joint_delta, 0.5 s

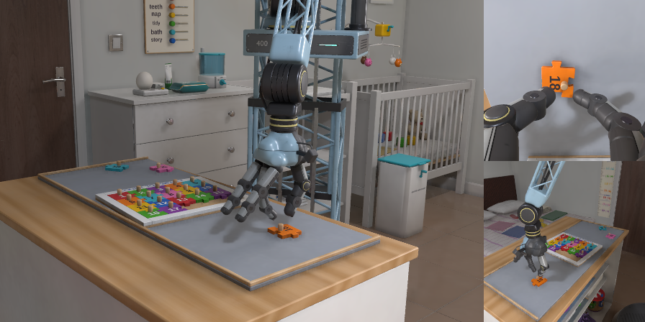R joints -21 63 -11 91 21 28 36, 749 156 69, 0 0 -100, 78 -63 0, 23, tips 0 -24 176, 30 125 157, 0 22 178, -30 122 159. Torso joints 766. Base. Camera 1973 451 480, -93 -29 -24, -30 95 1

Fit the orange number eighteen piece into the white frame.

R505525506487503487498490t500506500i500501500m500494500r500502498 B500500500
